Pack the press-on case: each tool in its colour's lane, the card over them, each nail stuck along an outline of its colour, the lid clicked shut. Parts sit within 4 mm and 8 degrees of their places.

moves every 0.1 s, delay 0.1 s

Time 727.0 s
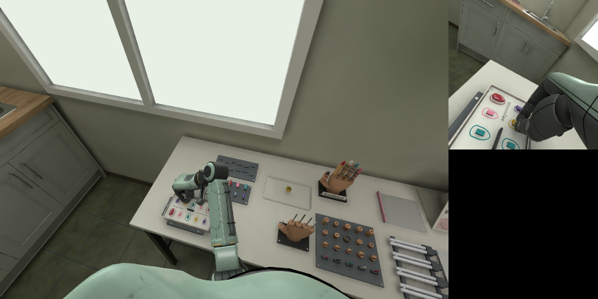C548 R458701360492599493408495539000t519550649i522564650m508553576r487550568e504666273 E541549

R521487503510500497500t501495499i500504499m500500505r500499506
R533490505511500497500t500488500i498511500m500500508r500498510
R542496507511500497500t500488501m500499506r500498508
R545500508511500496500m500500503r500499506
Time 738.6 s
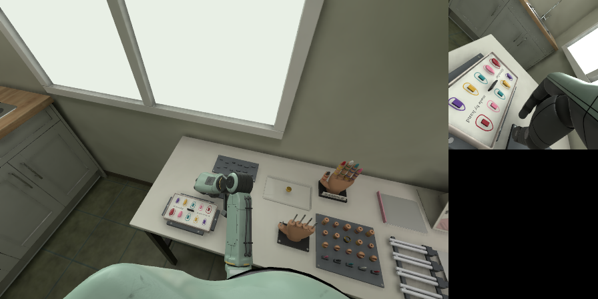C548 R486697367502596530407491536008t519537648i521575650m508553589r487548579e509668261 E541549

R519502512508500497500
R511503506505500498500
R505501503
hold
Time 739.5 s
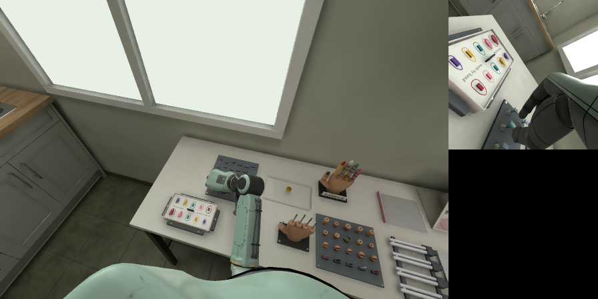C548 R494698372505592540407490535008t519537648i521575650m508553589r487548579e510668261 E541549

R500511500
R500509500
R500507500
R500504500
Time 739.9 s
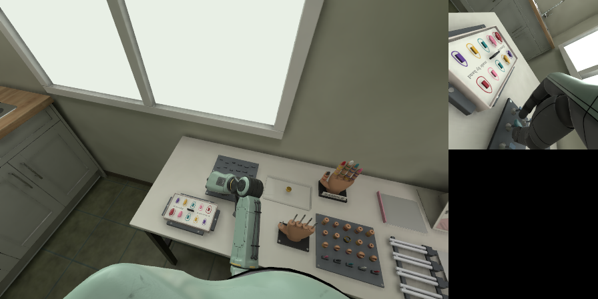C548 R494702372505592539407490535008t519537648i521575650m508553589r487548579e509669260 E541549

R500502500
hold
hold
Rt500501500i500498500
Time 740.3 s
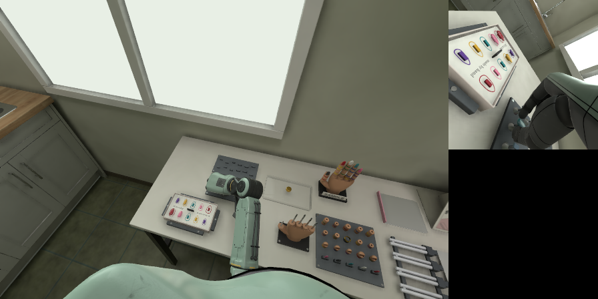C548 R494703372505592539407490535008t519537648i521575650m508553589r487548579e509669259 E541549

Rt500505500i500495500
hold
Rt500504500i500495500
Rt500499500i501495500
Rt500502499i500498499
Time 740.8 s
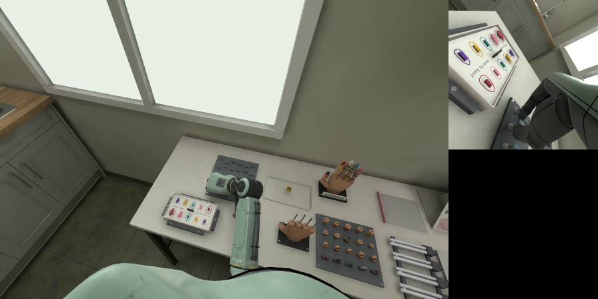C548 R494703372505592539407490535002t519540649i521571650m508553589r487548579e509669259 E541549

Ri500498499m500500498r500500498
Rm500500497r500500497
Rt500503500m500500497
Rm500500497r500501498
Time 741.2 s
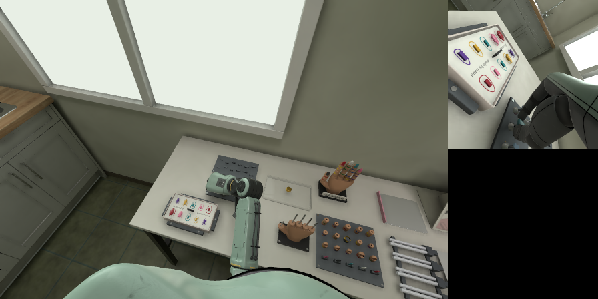C548 R494703372505592539407490535002t519540648i521571650m508553588r487548578e509669259 E541549

hold
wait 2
R500499500
R500498500
R500497500
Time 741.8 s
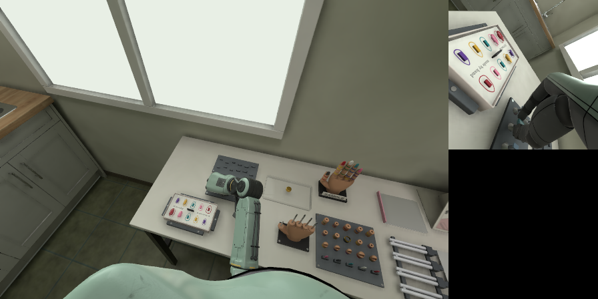C548 R494703372505592539407490535002t519541649i521571650m508553585r487549576e509669259 E541549

R500496500
R500495500499500500500
R499493500497500501500
R497490499495500501500
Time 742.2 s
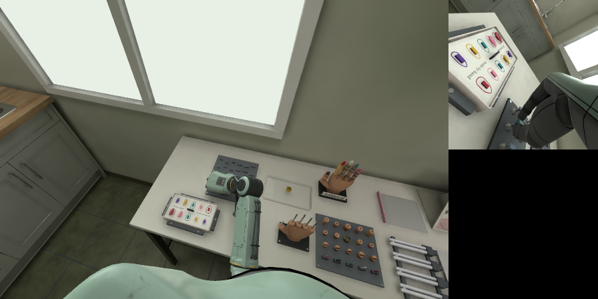C548 R494701372505592538407491535001t519541649i521571650m508553585r487549576e510668260 E541549

R489490494492500502500
R479492489488500504500
R472495484487500504500
R467498481487500504500
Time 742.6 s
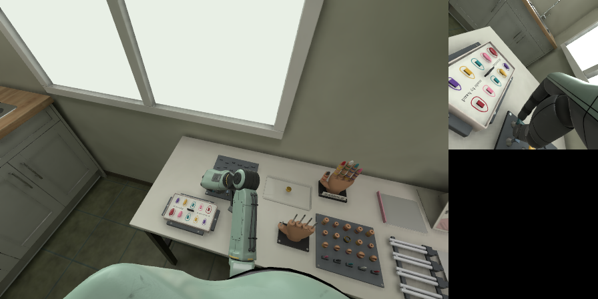C548 R487697368501597525407492537001t519541649i521571650m508553585r487549576e509668264 E541549

R466499480487500504500
R467500481486500504500
R471501484486500504500
R476503487487500504500
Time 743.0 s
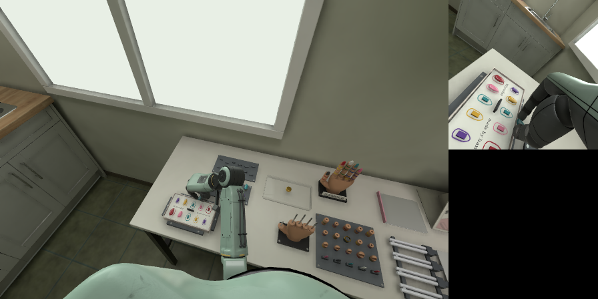C548 R472697358496600505408495538001t519541649i521571650m508553585r487549576e507667266 E541549

R485505492491499504500
R493505496494499503500
R498503499
hold
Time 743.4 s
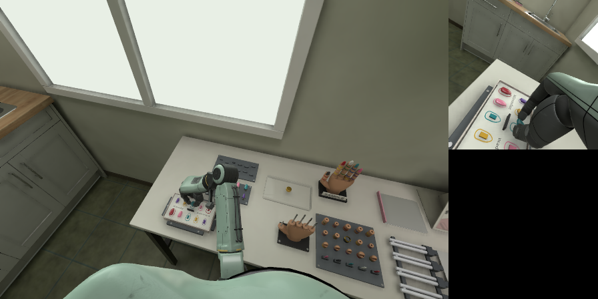C548 R466699355492599492408496538001t519541649i521571650m508553585r487549576e506667269 E541549

hold
R500504500
R501507500
R501507500499501500500
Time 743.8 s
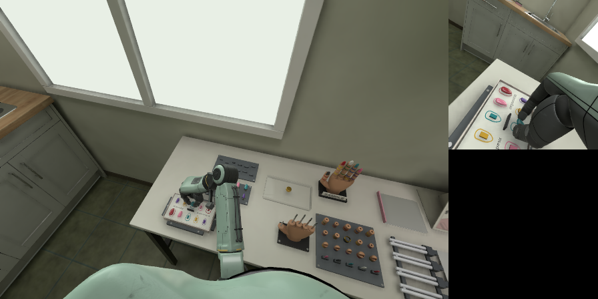C548 R466700355492599492408495538001t519541649i521571650m508553585r487549576e506667269 E541549

R500504500
hold
R500501500t501502499
Rt500501500i500499500
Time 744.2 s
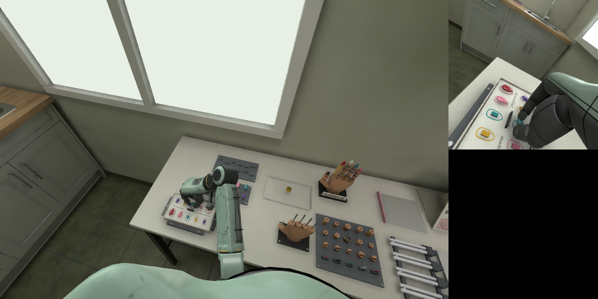C548 R466702355491599491408496539001t519541649i521571650m508553585r487549576e506667269 E541549

R500500500t500499500i500501500
hold
Rt500499500i500501500
Rt500499500i500502500
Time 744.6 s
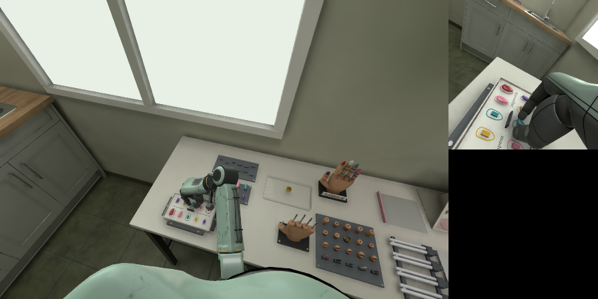C548 R466702355491599491408496539003t519540649i521572650m508553585r487549576e506667269 E541549

Rt500497500i499503500
Rm500500501r500500501
Rm500500502r500499502
Ri500501500m500500503r500499503
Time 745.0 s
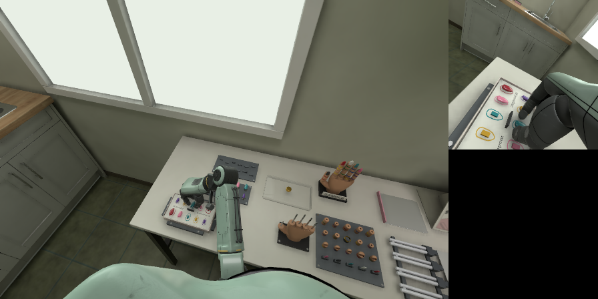C548 R466702355491599491408496539007t519537649i521574650m508553585r487549576e506667269 E541549

hold
Rm500500502r500500502
Rt501500500m500500502
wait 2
R500497500
R500495500t500502500i500498500
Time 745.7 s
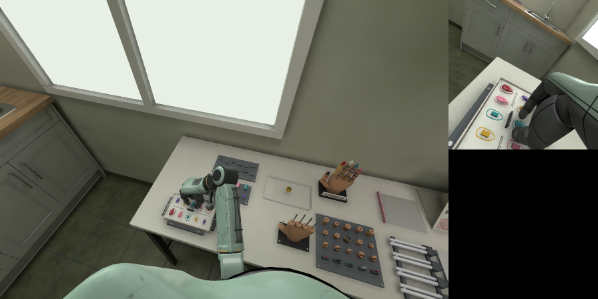C548 R466702355491599491408496539007t520537649i521575650m508553589r487549580e506667269 E541549

R501496504t500506500i501494500
R502498507501500500500
Rt500505500i501495500
Rt500503499i500496499
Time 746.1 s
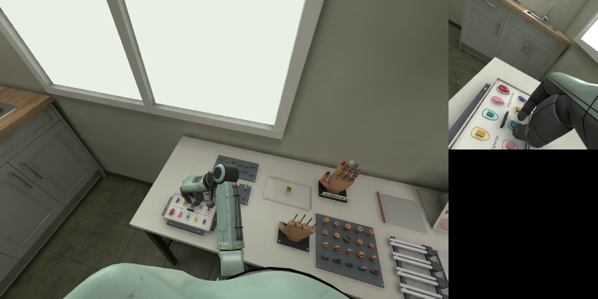C548 R466700357491599492408495539000t520542649i522570650m508553589r487549580e506666270 E541549

R500500500t500507498i501493498m500500497r500500497
Rt499502500i500497500m499500500r499500500
Rt499502501i500497501m500500501r500500501
Rt500502501i500498501
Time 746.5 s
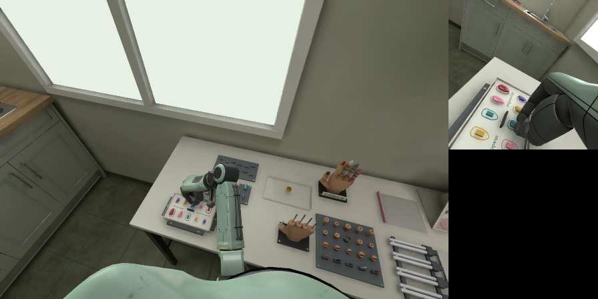C548 R466700357491599492408495539000t520546648i522565650m508553588r486548578e506666271 E541549

Rt500504500
R500502500t501504499i501495499m500500499
R500504500t501508497i502490497m500500497r500500497
R500505500t500504498i501494498m500499496r500500496
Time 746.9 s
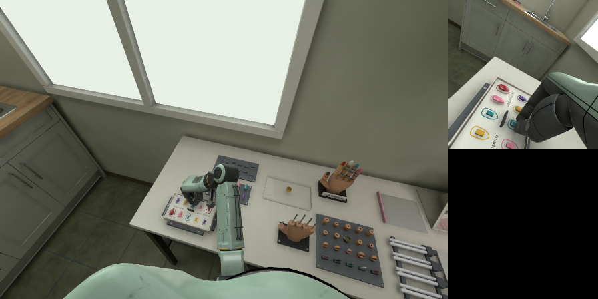C548 R466701357491599492408495539000t520548649i522563651m508553589r487549580e506666271 E541549

R500505500t500505499m500500496
R500505499t501510497i501491497m500500496r500500497
R500506499t501508498i501495498m500500497r500501497
R501506500499500500500t500505499i500498500m500500499r500501499
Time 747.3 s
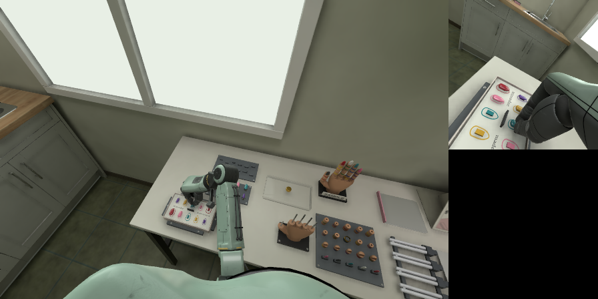C548 R466702357491599493408495539000t519547649i523561650m508553584r487549575e506666271 E541549

Rt500507498i500497499m500500501
R500506499t500505499i500498500m500500503r500499502
Rt501509498i501494498m500500502
R500505499t501511497i501492497m500500499r500500499
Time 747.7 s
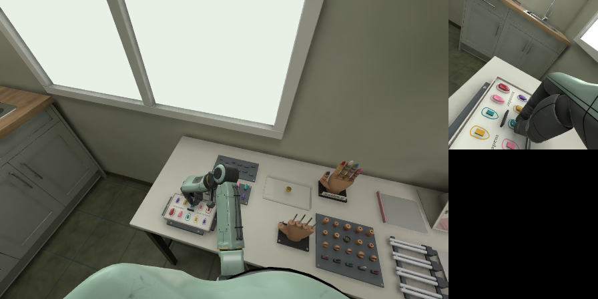C548 R466702357491599492408495539000t519548649i522562650m508552585r487549575e506666271 E541549

R500500499501500500500t501515495i502486495m500500496r500500497
R502494500502500499500t501514495i502487495
R511489503505500498500t501507497i501493497m500499500r500499500
R523487506508500498500t501496499i499507500m500500505r500500504
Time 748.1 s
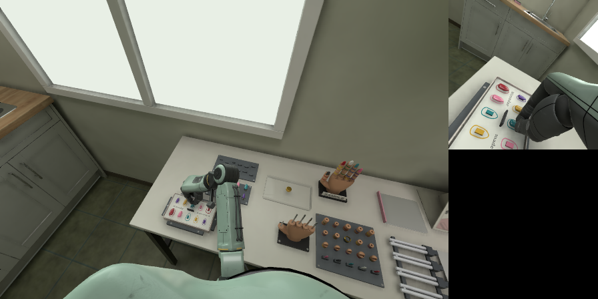C548 R468700357492600495408495539000t519549649i522563650m508552582r487549573e506666270 E541549

R536491509509500498500t501488500i498516501m500500507r500500506
R544496512510500497500t500488500i498513500r500500505
R547500514510500497500i499507500
R547501515510500497500
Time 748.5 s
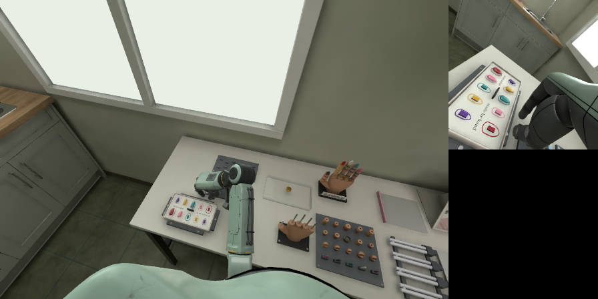C548 R484697362496599510408492538006t519539648i521576651m508552589r487548579e509667268 E541549

R547500515510500496500
R547500514509501496500
R546500514509501496500
R545501513510500496500
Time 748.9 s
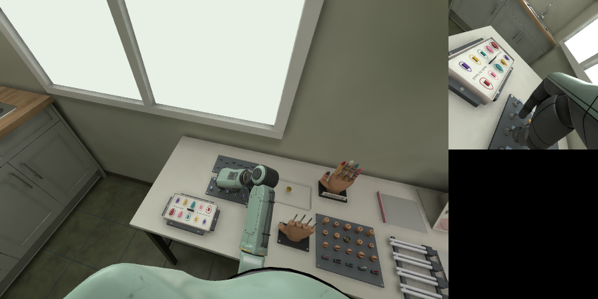C548 R505697369500597524408491537008t519537648i521575650m508552589r487548579e513667269 E541549

R541502512510500496500
R533501509509500497500
R523501506506500497500
R513502504503500498500
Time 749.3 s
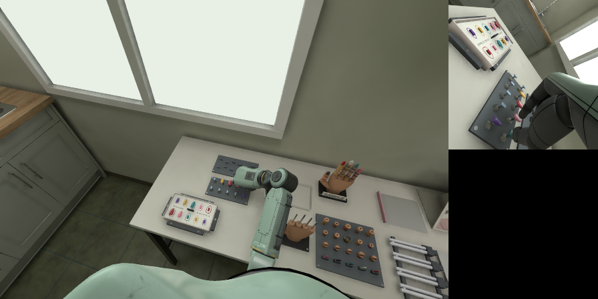C548 R522697374504593537407490536008t519537648i521575650m508552589r487548579e517666269 E541549

R505502502
R501500501
hold
hold
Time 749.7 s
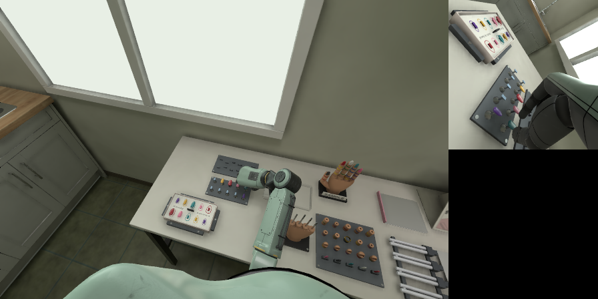C548 R525698375505592539407490535008t519537648i521575650m508552589r487548579e519666270 E541549

R500506499501500500500
R500511499
R500511500
R500508500
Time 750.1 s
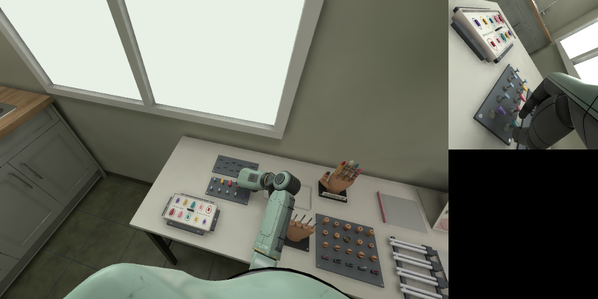C548 R525700375505592540407490535008t519537648i521575650m508552589r487548579e518666269 E541549

R500506500
R500504500
hold
R500501500
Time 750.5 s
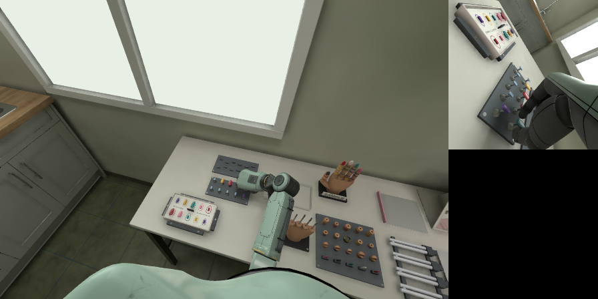C548 R525703375505592540407490535008t519537648i521575650m508552589r487548579e518666269 E541549

Rt500501501i500497500
Rt501504501i501494500
hold
Rt500506500i501494500
Rt500506500i500499500
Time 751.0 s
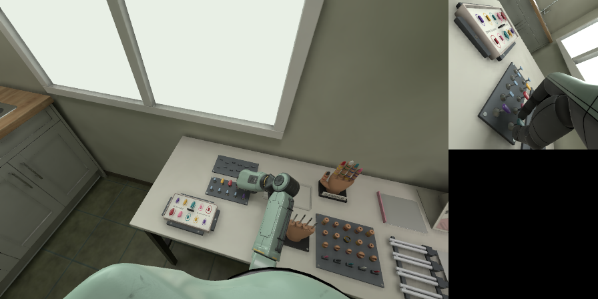C548 R525703375505592540407490535003t520540649i521571651m508552589r487548579e518666269 E541549

Rt500503499i500496499
Rm500500498r500500498
Rm500500497r500501497
Rm500500497
Rm500500498
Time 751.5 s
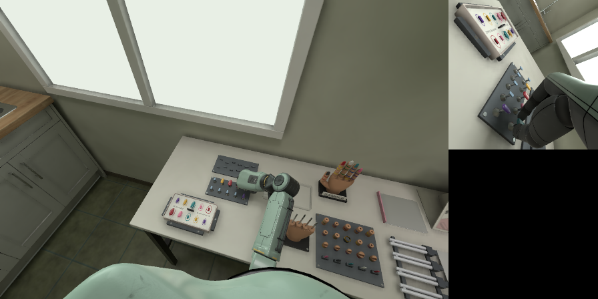C548 R525703375505592540407490535001t519541649i521570651m508552586r487549576e518666269 E541549

hold
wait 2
R500499500
R500498500
R500497500
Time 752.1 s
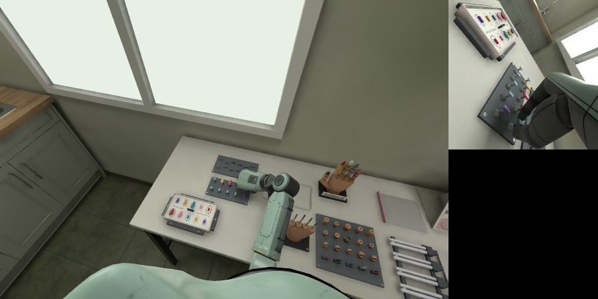C548 R525703375505592540407490535001t519541649i521570651m508552586r487549576e518666269 E541549

R500496500
R499495500
R498492499
R495489497499500500500
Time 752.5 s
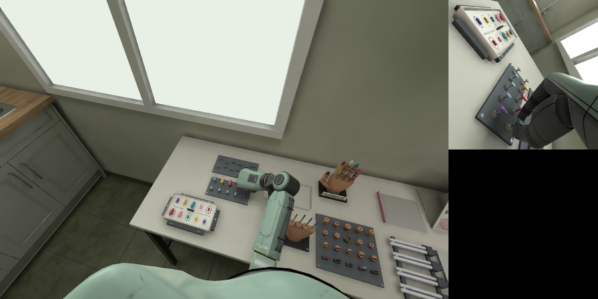C548 R524701375505592540407490535001t519541649i521570651m508552586r487549576e518666269 E541549

R485490492495500501500
R474493487492500502500
R466496483492500503500
R460499479491500503500
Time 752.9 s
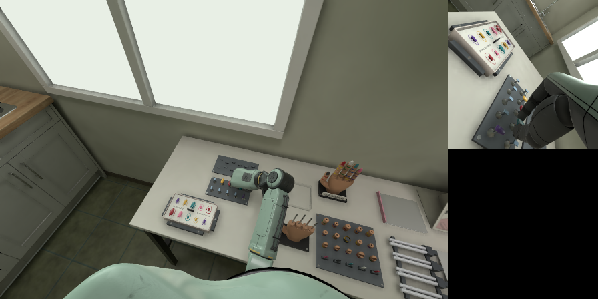C548 R516697371504595532407491536001t519540649i521570651m508552586r487549576e516666268 E541549

R458500478491500503500
R459500478491500503500
R459499479491499503500
R458500479491499503500
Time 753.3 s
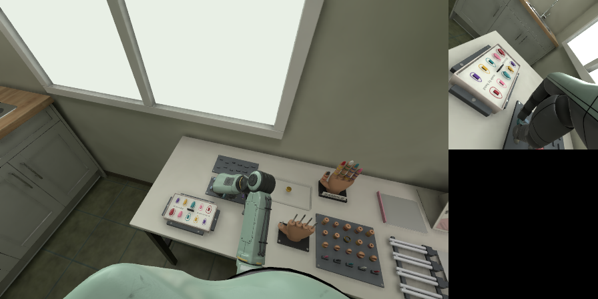C548 R497697360500598519408493537001t519540649i521570651m508552586r487549576e512668263 E541549

R458500478491500503500
R458500478491500504500
R459500478492500504500
R460500479492500503500
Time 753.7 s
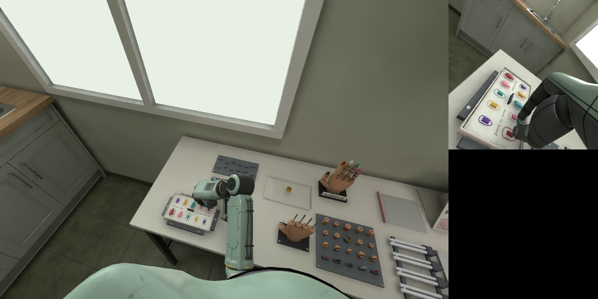C548 R478697350496600505408494538001t519540649i521570651m508552586r487549576e508669259 E541549

R465502482491499503500
R471503486491499503500
R481505491495500503500
R491506495498500502500
